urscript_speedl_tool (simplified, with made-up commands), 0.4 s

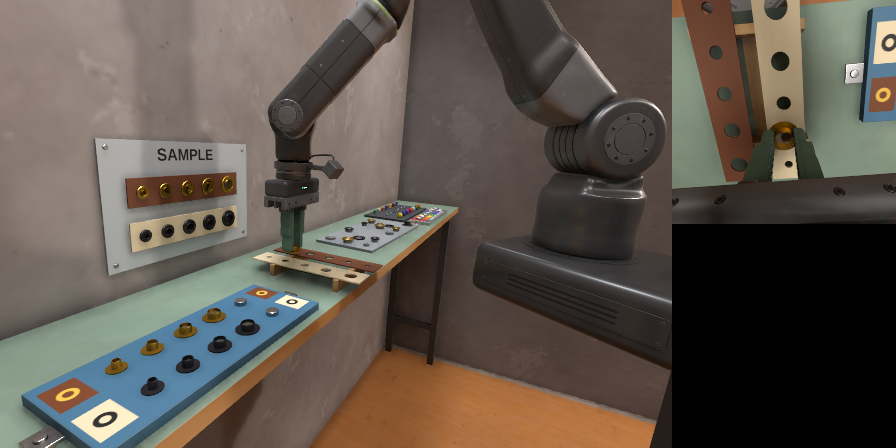R -74 181 638, 0 100 1, -46 1 -89, 20. Base. Camera 244, 1 22 98, 100 -5 0

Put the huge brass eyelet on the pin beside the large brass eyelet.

speedl(in_tool([0.042, 0.256, 0.000, 0.00, 0.00, 0.00]), a=5)
rq_move(255)
set_base([0.000, 0.000, 0.000])
